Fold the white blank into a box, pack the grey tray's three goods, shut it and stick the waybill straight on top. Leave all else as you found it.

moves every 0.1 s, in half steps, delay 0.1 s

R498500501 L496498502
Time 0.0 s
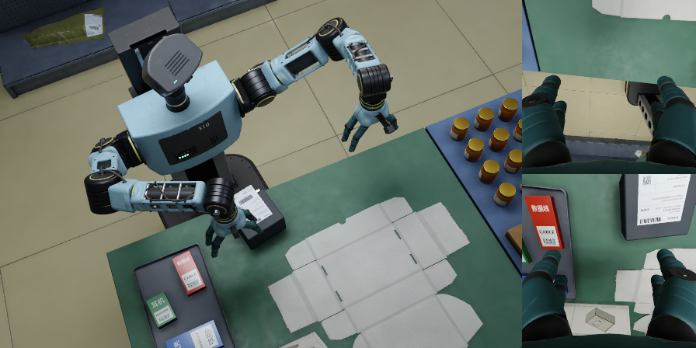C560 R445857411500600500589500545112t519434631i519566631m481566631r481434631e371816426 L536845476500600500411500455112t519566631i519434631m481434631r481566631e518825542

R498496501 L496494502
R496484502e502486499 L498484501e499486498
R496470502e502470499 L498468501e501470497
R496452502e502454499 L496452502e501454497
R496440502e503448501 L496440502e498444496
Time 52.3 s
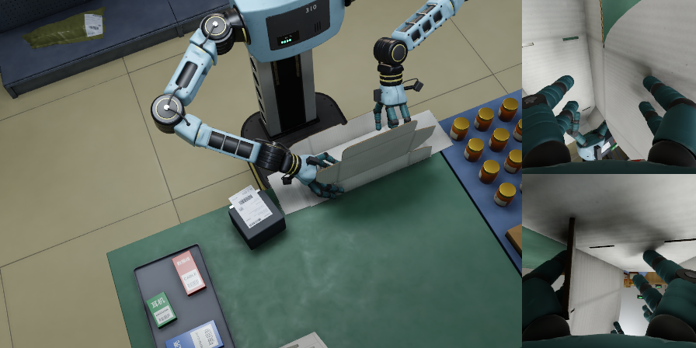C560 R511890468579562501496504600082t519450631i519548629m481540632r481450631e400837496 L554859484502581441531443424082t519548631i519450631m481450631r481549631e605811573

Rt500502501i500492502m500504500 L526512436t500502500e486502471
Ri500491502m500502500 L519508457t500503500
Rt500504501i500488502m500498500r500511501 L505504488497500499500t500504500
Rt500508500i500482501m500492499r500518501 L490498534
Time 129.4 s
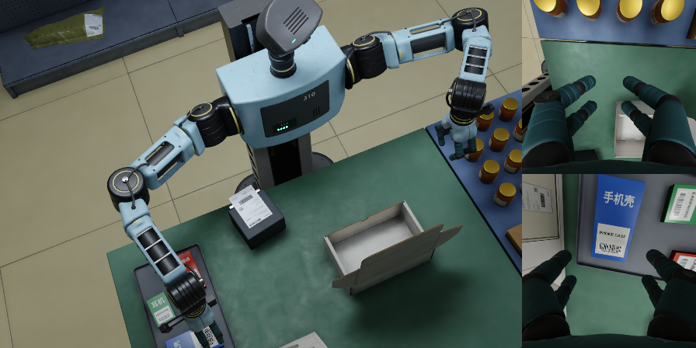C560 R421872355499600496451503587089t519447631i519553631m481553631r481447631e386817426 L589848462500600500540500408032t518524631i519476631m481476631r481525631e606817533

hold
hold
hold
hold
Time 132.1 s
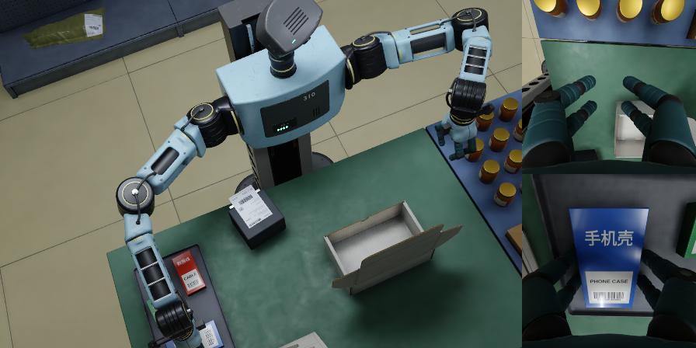C560 R414893352500600500461500592072t519456631i519544631m481544631r481456631e389822423 L589848462500600500540500408032t518524631i519476631m481476631r481525631e606817533

R512412510m500488500
R529394523
R563404543497500499500
R599430565496500497500
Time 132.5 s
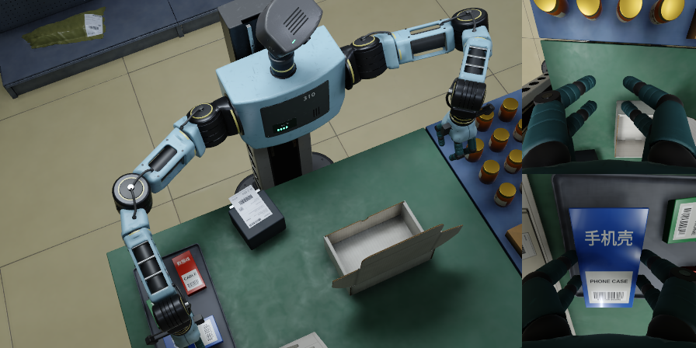C560 R415884352500600500461500592070t519457631i519543631m481543631r481457631e387819424 L589848462500600500540500408032t518524631i519476631m481476631r481525631e606817533

R625454583496498495500
R641466593496498495500e503482501
R646470598e514476493
R647472600498498496500
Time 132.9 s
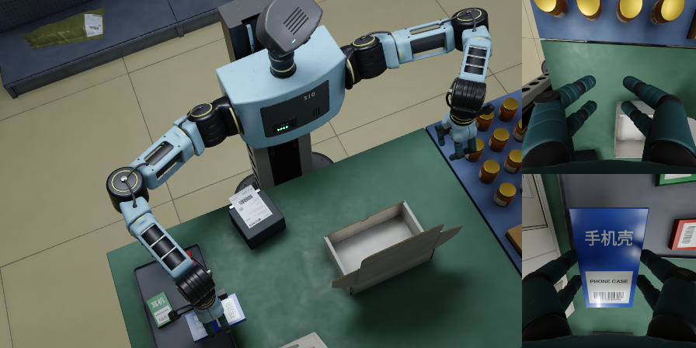C560 R431872363501600497461503592070t519457631i519543631m481543631r481457631e385817427 L589848462500600500540500408032t518524631i519476631m481476631r481525631e606817533

R646472598500498496500
R648472597
R650476593502498495500e573462462
R653482585
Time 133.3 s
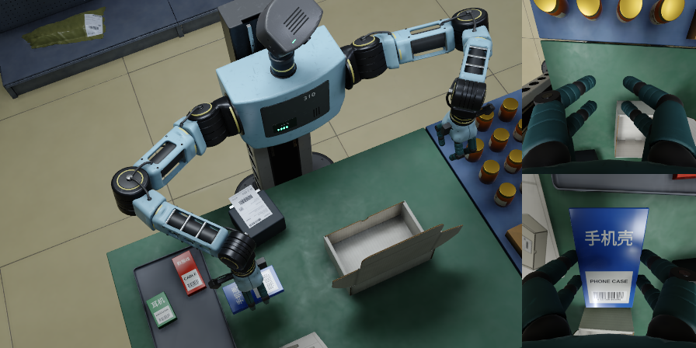C560 R458867381503600495460506591070t519457631i519543631m481543631r481457631e391812423 L589848462500600500540500408032t518524631i519476631m481476631r481525631e606817533

R658488576
R662494567504498498500
R668498560
R670500557504500500500e658482476
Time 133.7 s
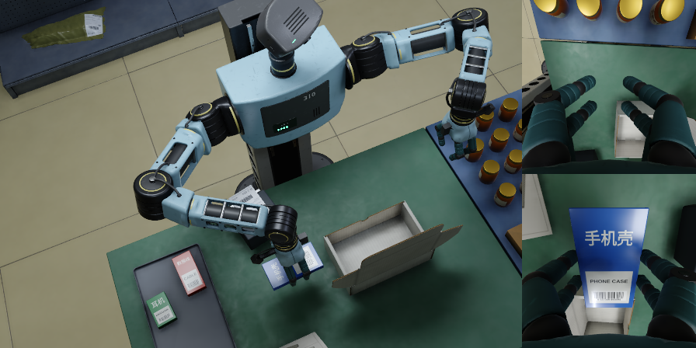C560 R484864394504600496459506591070t519457631i519543631m481543631r481457631e408806416 L589848463500600500540500408032t518524631i519476631m481476631r481525631e606817533

R670500557504500500500e665488491
R670500557504500500500e670496506
R669500558504500503500
R670500557504500503500
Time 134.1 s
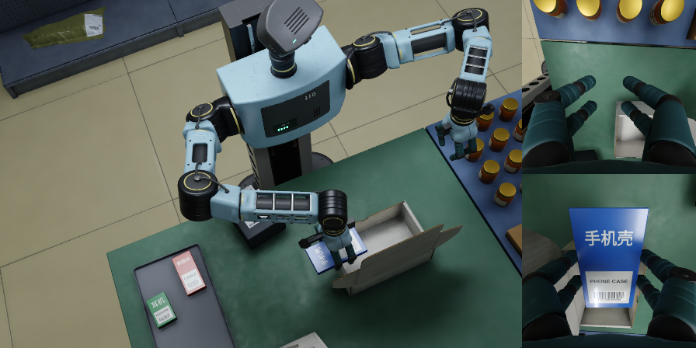C560 R513864402502600498459502591070t519457631i519543631m481543631r481457631e436803413 L589848463500600500540500408032t518524631i519476631m481476631r481525631e606817533

R640502549
R587502533500500500500
hold
hold
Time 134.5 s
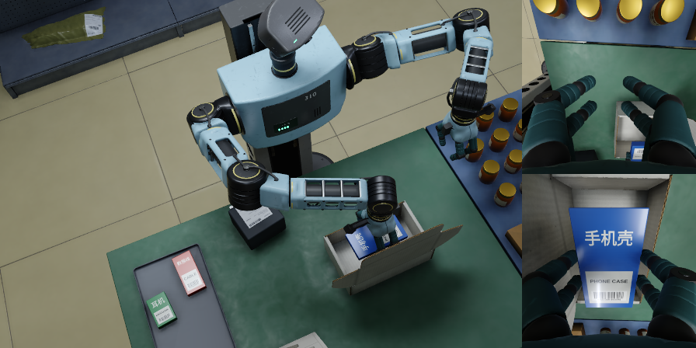C560 R535864410499600500459500591070t519457631i519543631m481543631r481457631e460806420 L589848463500600500540500408032t518524631i519476631m481476631r481525631e606817533

hold
hold
hold
R499498503
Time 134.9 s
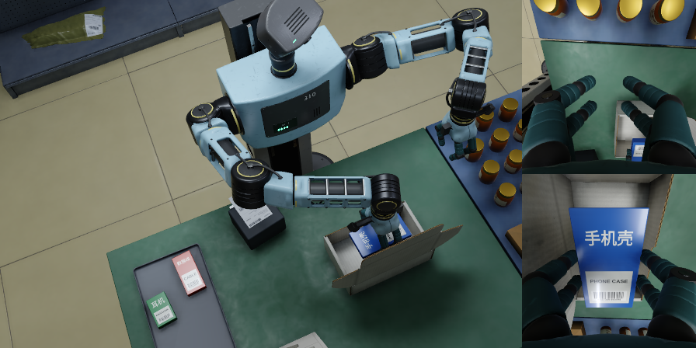C560 R538865411500600499459500591070t519457631i519543631m481543631r481457631e462806421 L589848463500600500540500408032t518524631i519476631m481476631r481525631e606817533

R496516502502502499500
R496550502502504499500
R496580502
R498596501500502500500
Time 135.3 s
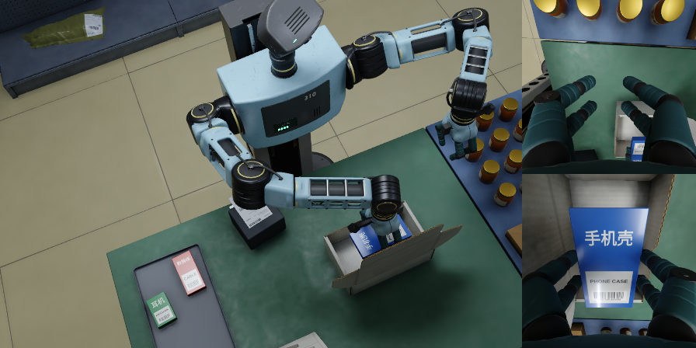C560 R538866411500600500460500592070t519457631i519543631m481543631r481457631e462807420 L589848463500600500540500408032t518524631i519476631m481476631r481525631e606817533

R498598501
R498594501
R496582502
R496564502
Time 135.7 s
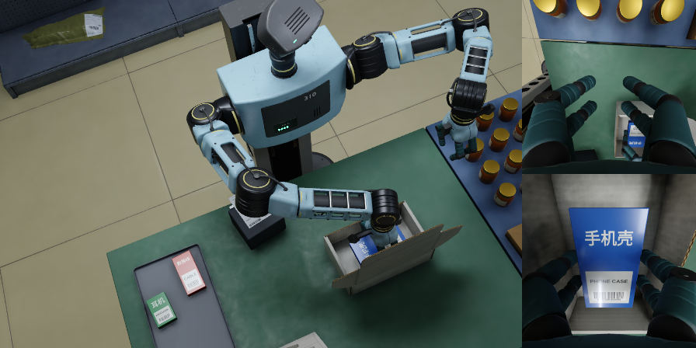C560 R538884411500600500461500592070t519457631i519543631m481543631r481457631e463815419 L589848463500600500540500408032t518524631i519476631m481476631r481525631e606817533

R496542502
R498522501
hold
hold
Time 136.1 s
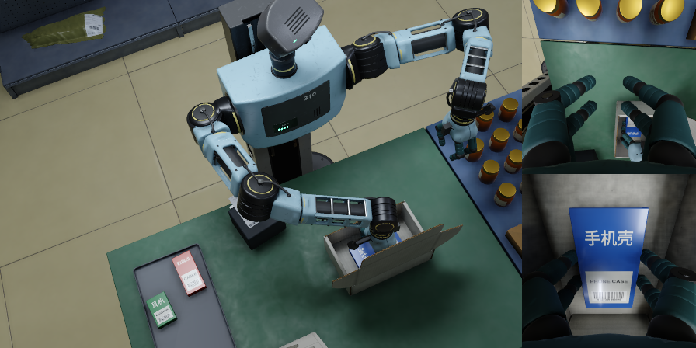C560 R538893411500600500461500592070t519457631i519543631m481543631r481457631e464819419 L589848463500600500540500408032t518524631i519476631m481476631r481525631e606817533

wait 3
R496498500
hold
R496498500
hold
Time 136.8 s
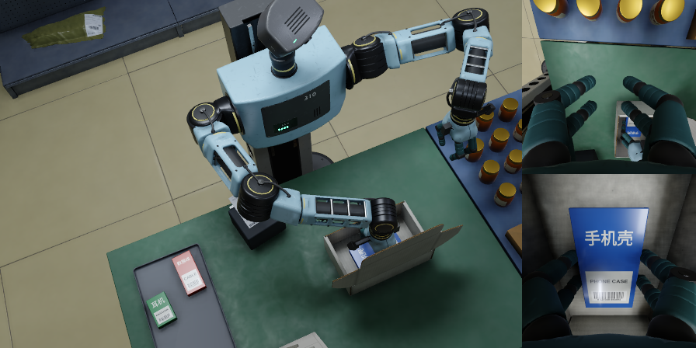C560 R538893411500600500461500592070t519457631i519543631m481543631r481457631e464819418 L589848463500600500540500408032t518524631i519476631m481476631r481525631e606817533

hold
Rt500504500i500494500m500494500r500506500
R498488501t500501500i500501500m500500499r500501500
R496452502t500498500i500502500m500502500r500498500
R496408502t500496500i500504500m500504500r500496500
R496366502t500492500i500507500m500507500r500492500
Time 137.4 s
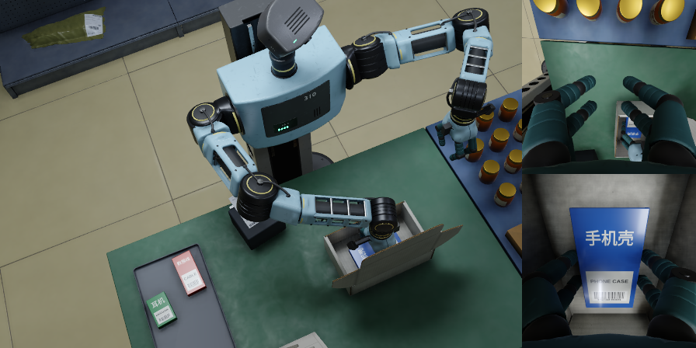C560 R538891411500600500461500592073t519456631i519545631m481545631r481456631e463818418 L589848463500600500540500408032t518524631i519476631m481476631r481525631e606817533

R490350503500502500500t500493500
R448378499498516501500i500504500r500495500
R400422496497534504500m500502500e409438482
R356462493495548504500
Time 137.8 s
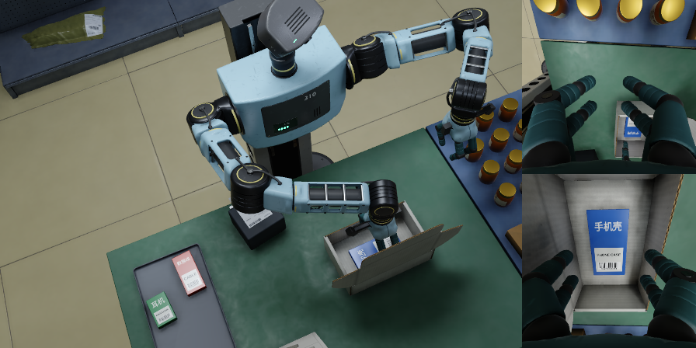C560 R536869411500600499463501593086t519449631i519551631m481551631r481449631e459807419 L589848463500600500540500408032t518524631i519476631m481476631r481525631e606817533

R333486491496556506500
R322496491498558505500
R319500491500560504500
R319502491500560504500
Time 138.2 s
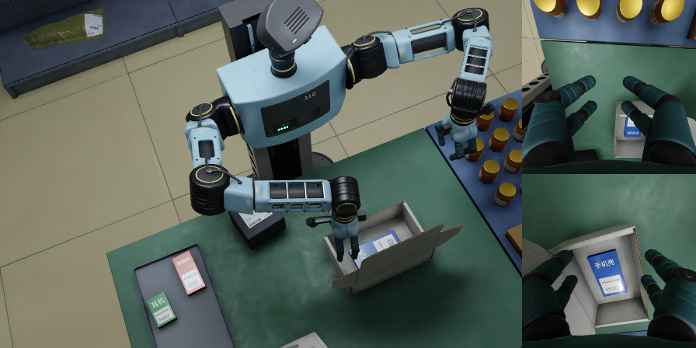C560 R510864409498600497492503600087t519448631i519551631m481552631r481449632e436800415 L589848463500600500540500408032t518524631i519476631m481476631r481525631e606817533

R319502491500560504500
R319502491499558503500e339518543
R319502491501558502500
R320502492500558500500
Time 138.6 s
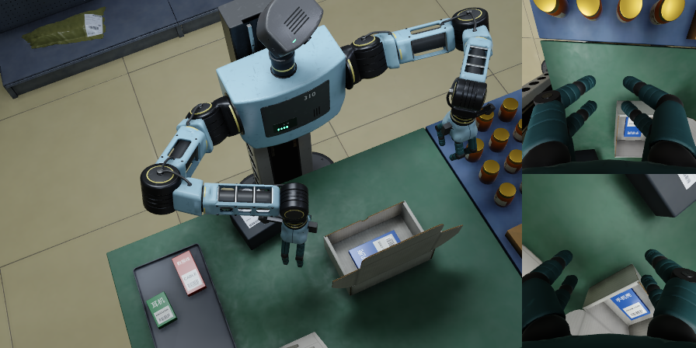C560 R481864406496600497526504597087t519448631i519551631m481552631r481449632e407801418 L589848463500600500540500408032t518524631i519476631m481476631r481525631e606817533

R320502492502558499500
R320506492502560499500 L498500501
R322512491502560499500
R323524493502560499500
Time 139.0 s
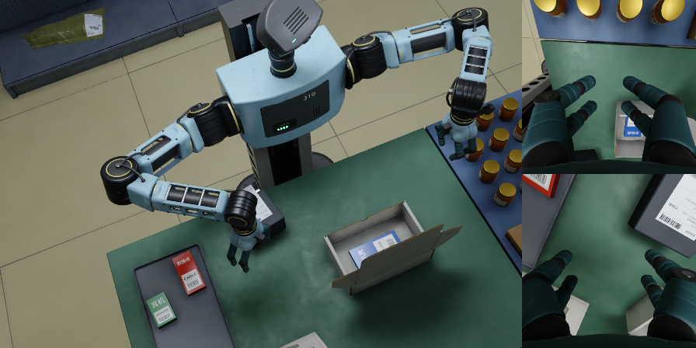C560 R451864404497600498556503583087t519448631i519551631m481552631r481449632e381812432 L589848463500600500540500408032t518524631i519476631m481476631r481525631e606817533

R326536494502558499500
R327544493501558497500
R335546494501556497500
R381534498502542499500
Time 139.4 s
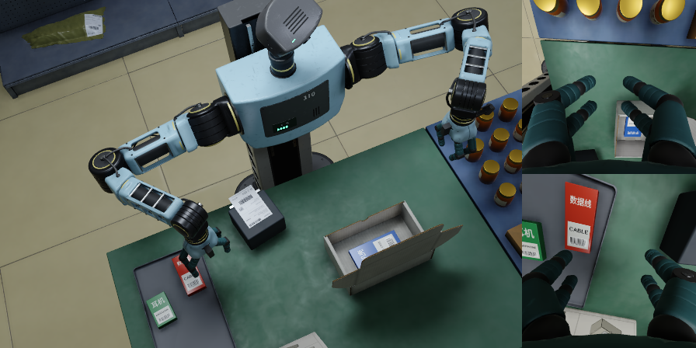C560 R422869402500600499580501559087t519448631i519551631m481552631r481448632e366832452 L589848462500600500540500408032t518524631i519476631m481476631r481525631e606817533

R434518501
hold
hold
hold
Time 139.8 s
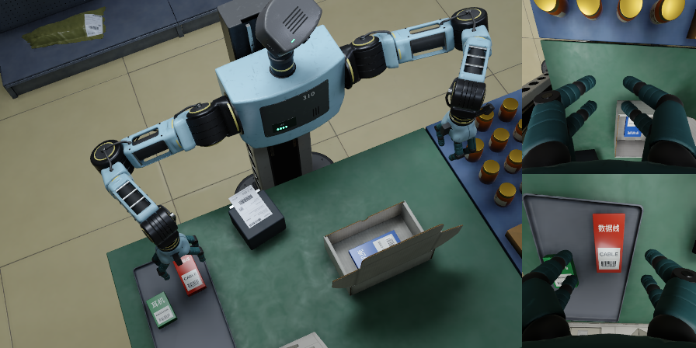C560 R407873401501600500590499544087t519448631i519551631m481552631r481448632e364838461 L589848462500600500540500408032t518524631i519476631m481476631r481525631e606817533

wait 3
R501500502
hold
hold
R499520503t500510500i500490500m500490500r500510500
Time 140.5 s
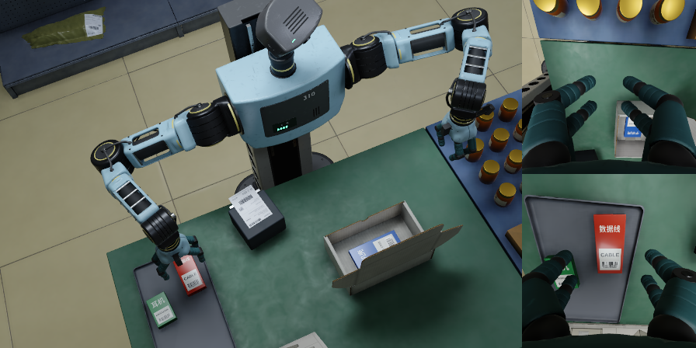C560 R407873401500600500590500544087t519448631i519551631m481552631r481448632e364838461 L589848462500600500540500408032t518524631i519476631m481476631r481525631e606817533

R498540501t500503500i500495500m500494500r500504500
R498556501t500503500i500497500m500496500
R498560501t500504500i500496500m500495500r500503500
R498564501t500504500i500496500
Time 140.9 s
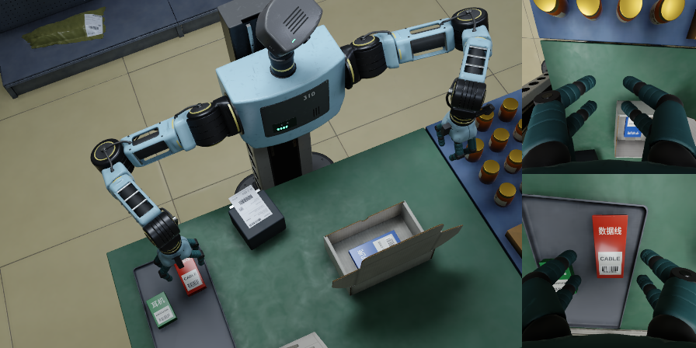C560 R407878401500600500590500544077t519453631i519546631m481546631r481453632e364839462 L589848462500600500540500408032t518524631i519476631m481476631r481525631e606817533

R498562501t500504500
R496550500t500503500i500497500r500504500
R493534499t500501500m500497500r500501500
R495524498t500505500i500492500m500491500r500507500
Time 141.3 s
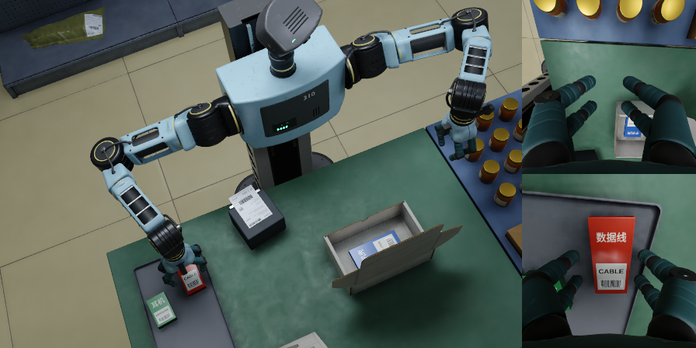C560 R406889401500600500590500544069t519457631i519542631m481542631r481456632e363838464 L589848462500600500540500408032t518524631i519476631m481476631r481525631e606817533

R497520499t500501500i500498500m500497500r500501500
R498514501t500505500i500492500m500493500r500507500
Rt500499500i500503500m500504500r500499500
R499502503
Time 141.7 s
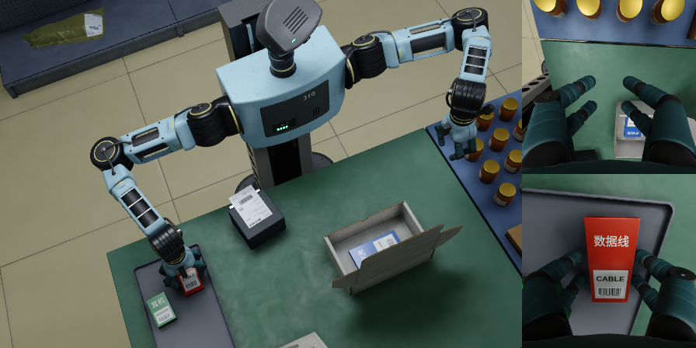C560 R406893400500600500590500544061t519460631i519538631m481537631r481460632e363838464 L589848462500600500540500408032t518524631i519476631m481476631r481525631e606817533

hold
hold
Rt500499500
Rt500512500i500489500m500488500r500511500
Rm500488500
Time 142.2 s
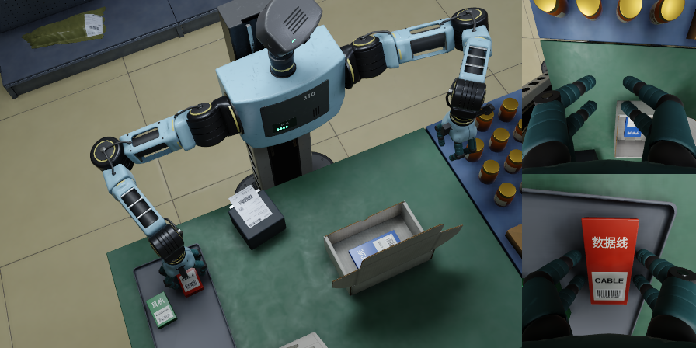C560 R406893400500600500590500544065t519459631i519541631m481541631r481459632e363838464 L589848462500600500540500408032t518524631i519476631m481476631r481525631e606817533

Ri500489500m500489500r500511500
Rt500501499i500499499m500499499r500501499
Rt500504499i500494499m500494499r500505499
Rt500507498i500488498m500489498r500510498
Rt500510498i500484497m500485497r500514497
Ri500485497
R501480502
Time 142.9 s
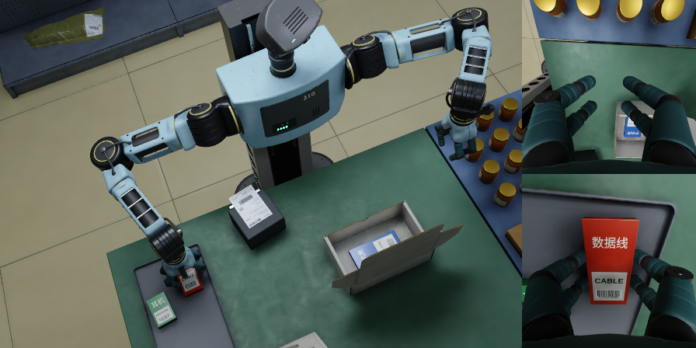C560 R406893400500600500590500544050t519468631i519534631m481533631r481467631e363838464 L589848462500600500540500408032t518524631i519476631m481476631r481525631e606817533

R501448502
R510416502500496500500e501498488
R529392504499490503500e505488469
R563392507500478504500e511470441
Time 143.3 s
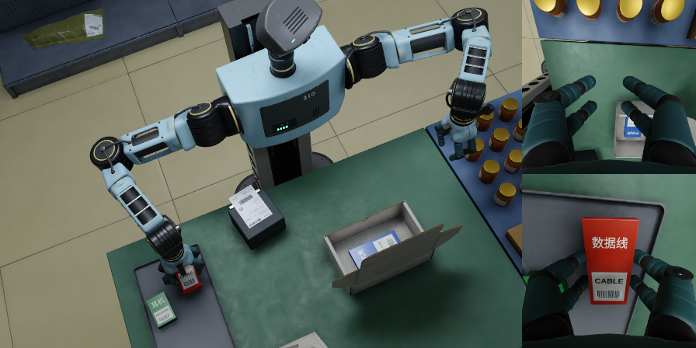C560 R406886400500600500590500544049t519468631i519534631m481533631r481467631e363838464 L589848462500600500540500408032t518524631i519476631m481476631r481525631e606817533

R606410508501464506500
R639430510501452506500
R656442515501446506500
R662454516502446504500
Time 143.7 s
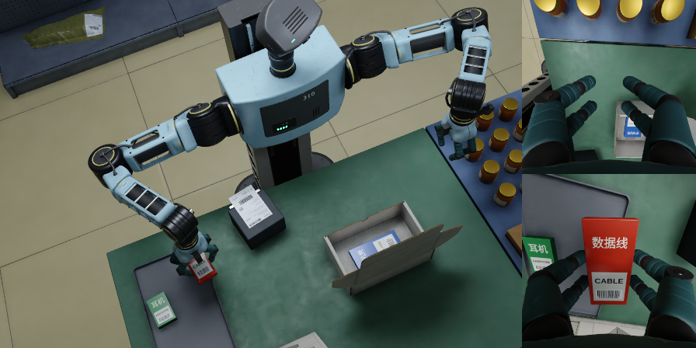C560 R418872401498600499583502556049t519468631i519534631m481533631r481467631e366831451 L589848462500600500540500408032t518524631i519476631m481476631r481525631e606817533

R665470519502446504500e589404385
R669486517501446502500e607408392
R671496517501444502500e624418399
R671500517503444501500e638430410
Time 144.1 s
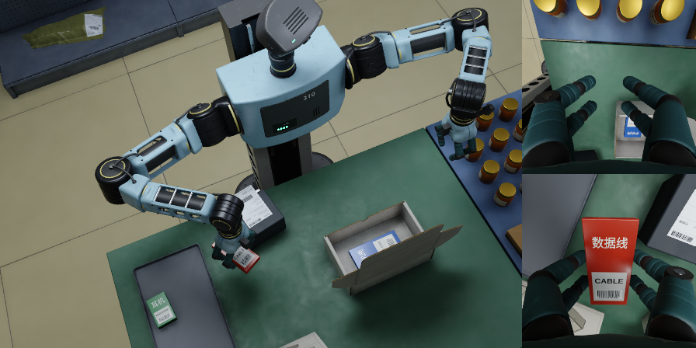C560 R448864403494600498558505581049t519468631i519534631m481533631r481467631e380815432 L589848462500600500540500408032t518524631i519476631m481476631r481525631e606817533

R671500517502444499500e649446422
R671500517501444497500e654460438
R671500517503444496500e657474452
R672500518503444496500
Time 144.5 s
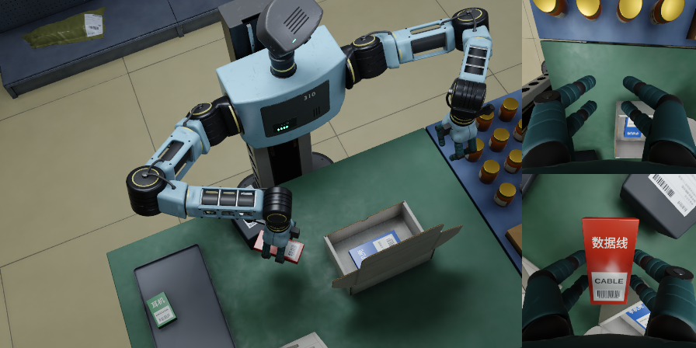C560 R476864406493600497529505595049t519468631i519534631m481533631r481467631e405804418 L589848462500600500540500408032t518524631i519476631m481476631r481525631e606817533

R671500517502444495500
R671502517504444494500
R671502517503444492500
R670502515505444491500
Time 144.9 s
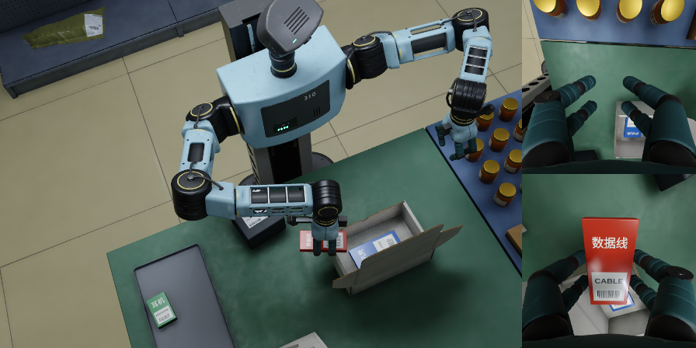C560 R505864408494600498498502600049t519468631i519534631m481533631r481467631e432803413 L589848462500600500540500408032t518524631i519476631m481476631r481525631e606817533

R670500515505444491500
R639500515505452491500
R586500511
hold
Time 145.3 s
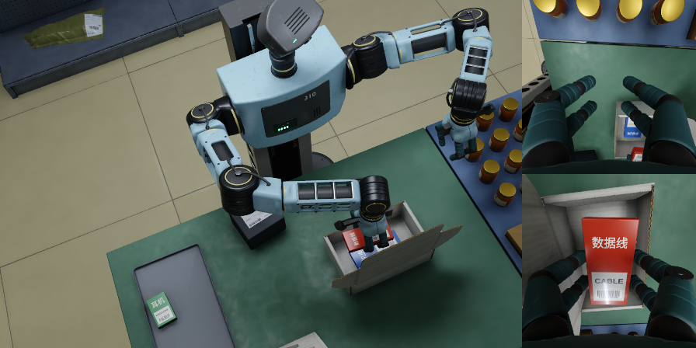C560 R533864410498600500467499594049t519468631i519534631m481533631r481467631e458807418 L589848463500600500540500408032t518524631i519476631m481476631r481525631e606817533

R507500501498496496500
hold
R498500501
R498504501
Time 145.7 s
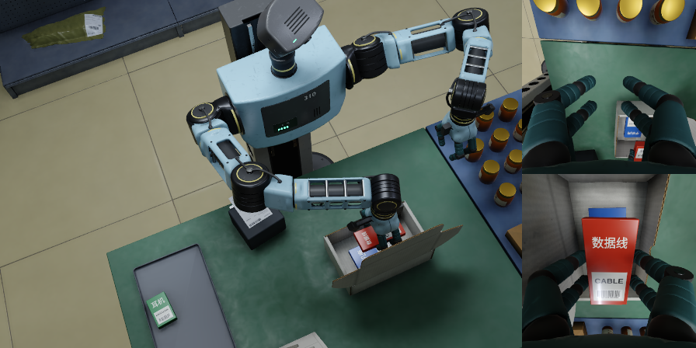C560 R538864411500600500461500592049t519468631i519534631m481533631r481467631e461808420 L589848463500600500540500408032t518524631i519476631m481476631r481525631e606817533

R498530501
R496560500
R496582502
R498588501499498498500
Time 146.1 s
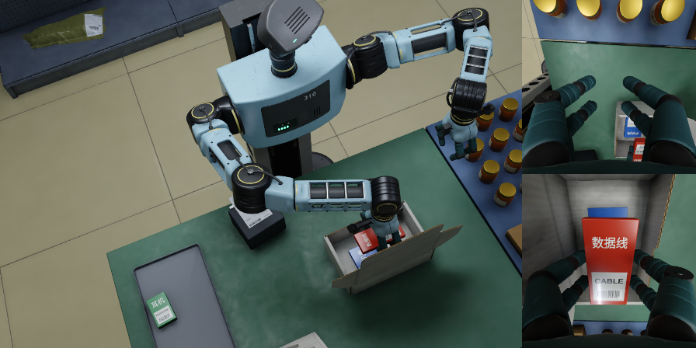C560 R538869411500600500461500592049t519468631i519534631m481533631r481467631e461810419 L589848463500600500540500408032t518524631i519476631m481476631r481525631e606817533

R498584501
R498574501
R496560502
R496546502
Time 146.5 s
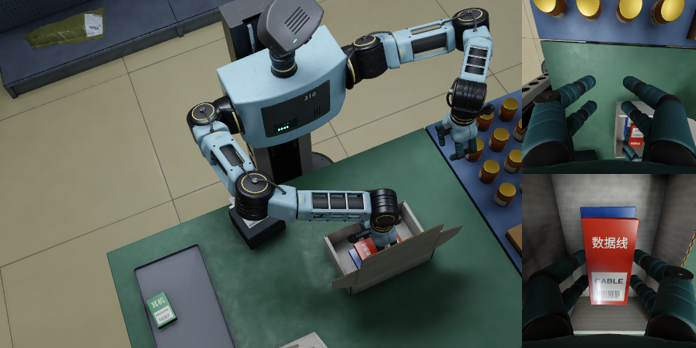C560 R538882411500600500461500592049t519468631i519534631m481533631r481467631e462817418 L589848463500600500540500408032t518524631i519476631m481476631r481525631e606817533

R496528502
hold
hold
hold
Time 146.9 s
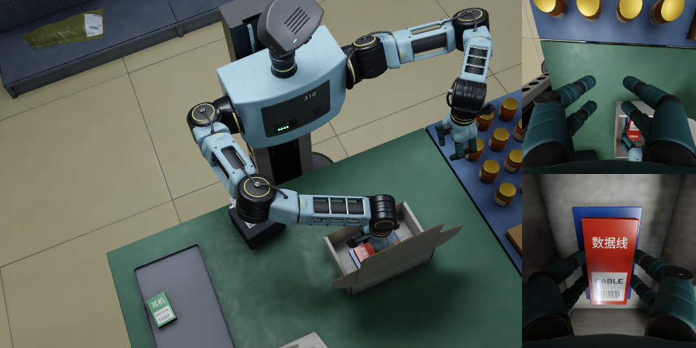C560 R538890411500600500460500592049t519468631i519534631m481533631r481467631e462820418 L589848463500600500540500408032t518524631i519476631m481476631r481525631e606817533

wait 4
R496498500
hold
hold
hold
R498496501t500507499i500489498m500490498r500510498
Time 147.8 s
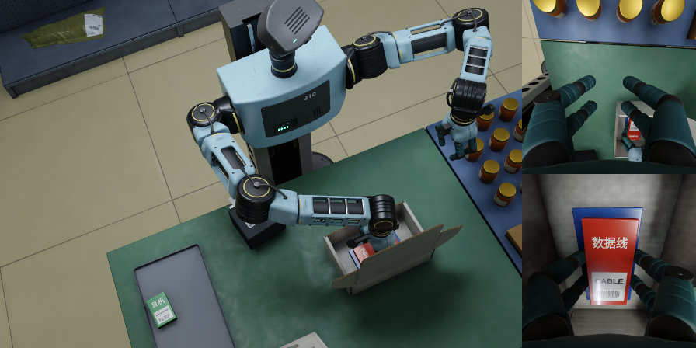C560 R537890411500600500460500592049t519468631i519534631m481533631r481467631e462820418 L589848463500600500540500408032t518524631i519476631m481476631r481525631e606817533

R498488501t500502500i500496500m500497500r500503500
R498452501t500499500i500501500m500501500r500499500
R496410502t500497500i500503500m500503500r500497500
R492372502500502500500t500495500i500505500m500505500r500495500
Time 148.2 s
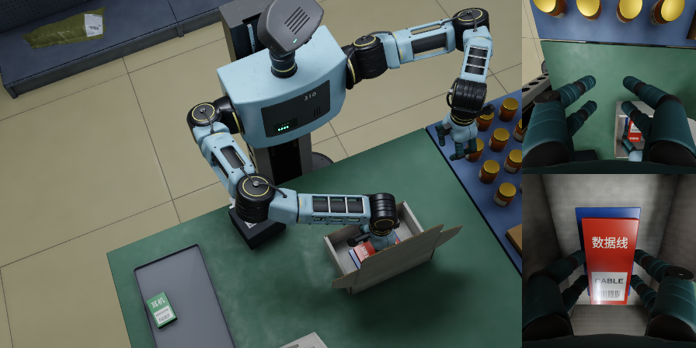C560 R538886411500600500461501592052t519467631i519535631m481534631r481466631e462819418 L589848462500600500540500408032t518524631i519476631m481476631r481525631e606817533

R478362500500506500500t500491500i500508500m500508500r500491500
R431400487498520501500t500493500i500506500r500494500e434442488
R380450474497534499500i500503500m500504500e384454472
R342488464496544497500
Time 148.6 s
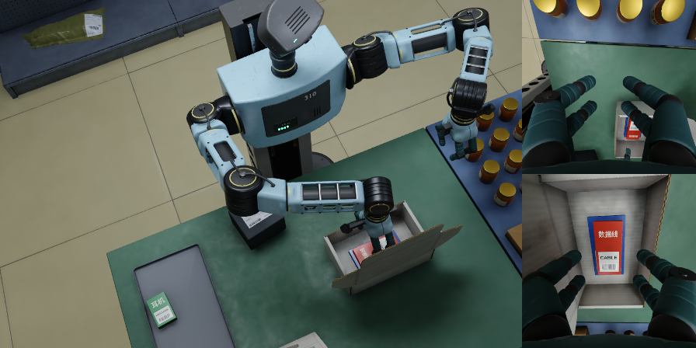C560 R532866410501600498467502594067t519459631i519542631m481541631r481459631e457809417 L589848463500600500540500408032t518524631i519476631m481476631r481525631e606817533

R326504463496548497500
R322508465497550499500
R324510464498550501500
R324512464498550501500
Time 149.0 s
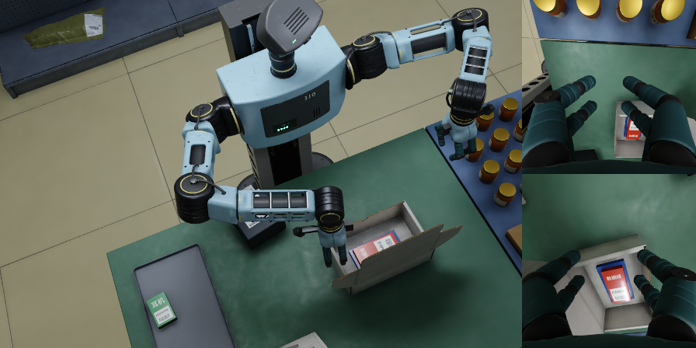C560 R504866403502600495493505600067t519458631i519542631m481542631r481459631e430805413 L589848462500600500540500408032t518524631i519476631m481476631r481525631e606817533

R323512462498550501500
R321512463500550500500e350528549
R322512465500552500500e361532562
R324512464501552502500
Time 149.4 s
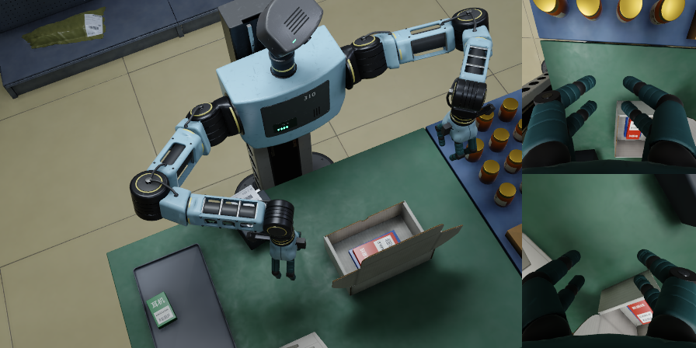C560 R475868396502600494522506597067t519458631i519542631m481542631r481459631e403808417 L589848462500600500540500408032t518524631i519476631m481476631r481525631e606817533

R324512464503552501500
R324512464503550501500
R324514464503550501500
R324512464503550501500
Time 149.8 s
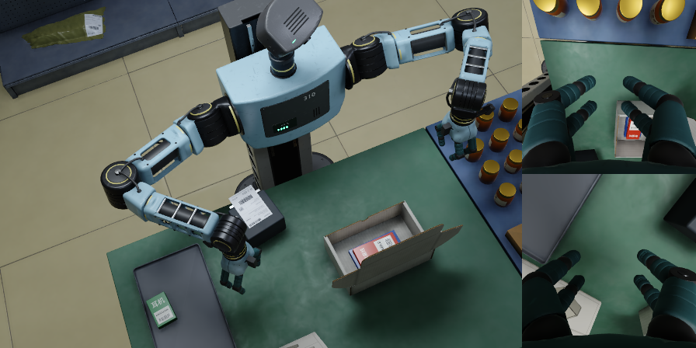C560 R446869389501600494550504587067t519458631i519542631m481542631r481459631e382816430 L589848462500600500540500408032t518524631i519476631m481476631r481525631e606817533

R323512462505552502500
R323512462505552502500
R322512465505552502500
R322512465505552502500
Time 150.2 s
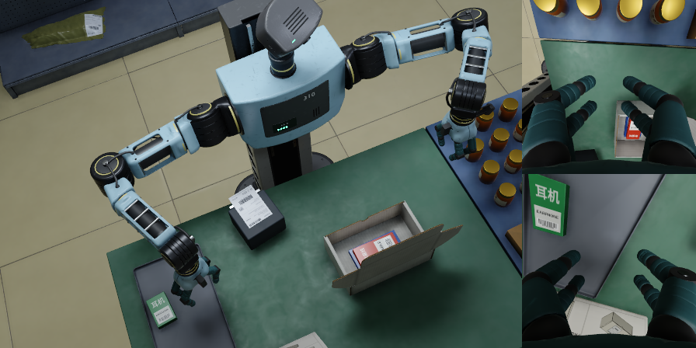C560 R417871382501600497573502569067t519458631i519542631m481542631r481459631e371825443 L589848462500600500540500408032t518524631i519476631m481476631r481525631e606817533

R332512466505548502500
R379508477504536503500
R434506488
hold
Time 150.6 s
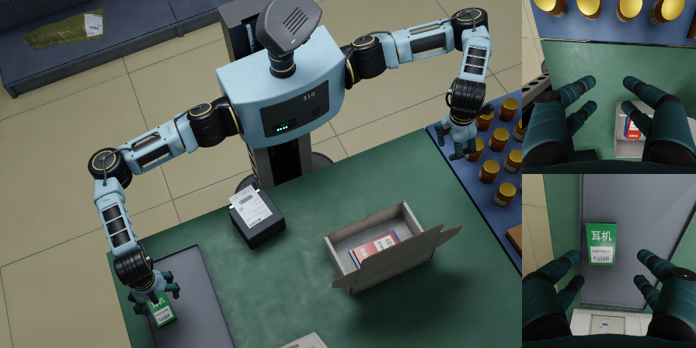C560 R392873376501600500587499549067t519458631i519542631m481542631r481458631e368828448 L589848462500600500540500408032t518524631i519476631m481476631r481525631e606817533

hold
R499498503500500500500
hold
hold
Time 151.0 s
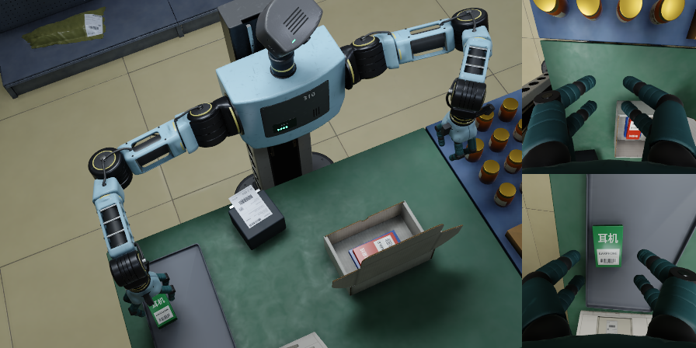C560 R390873376500600500588500547067t519458631i519542631m481542631r481458631e368828448 L589848462500600500540500408032t518524631i519476631m481476631r481525631e606817533

hold
hold
hold
R501500502
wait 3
R503538501t500503500i500496500m500496500r500504500
R503576501t500507500i500491500m500490500r500509500
